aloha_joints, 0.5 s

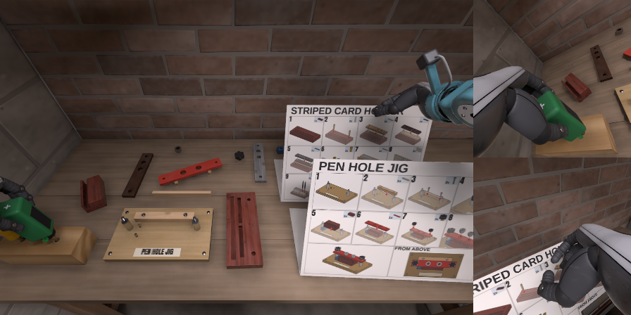R joints 51 63 -32 117 40 -75 106, 562 -331 1174, 54 45 -71, 64 -77 0, 7, tips 17 31 107, 18 63 108, 6 43 74. L joints -28 56 42 137 49 -80 45, 351 440 1056, 8 -8 -99, -92 -40 -5, 36, tips 12 -19 124, 22 -70 125, 6 -70 125. Torso joints 384. Base. Head 0 45. Camera 126 0 1443, 71 0 -70, 0 -100 0
[-0.496, 0.981, 0.728, 2.390, 0.852, -1.400, 0.785, 0.37, 0.012, -0.019, 0.124, 0.022, -0.070, 0.125, 0.006, -0.070, 0.125, 0.882, 1.092, -0.565, 2.047, 0.693, -1.305, 1.841, 0.08, 0.017, 0.031, 0.107, 0.018, 0.063, 0.108, 0.006, 0.043, 0.074, 0.384, 0.000, 0.000, 0.000, 0.002, 0.781]

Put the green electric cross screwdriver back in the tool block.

[-0.498, 0.977, 0.728, 2.391, 0.850, -1.399, 0.784, 0.22, 0.014, -0.053, 0.113, 0.020, -0.047, 0.118, 0.005, -0.061, 0.122, 0.881, 1.093, -0.565, 2.048, 0.693, -1.305, 1.842, 0.08, 0.017, 0.030, 0.107, 0.018, 0.063, 0.108, 0.006, 0.044, 0.074, 0.384, 0.000, 0.000, 0.000, 0.001, 0.781]
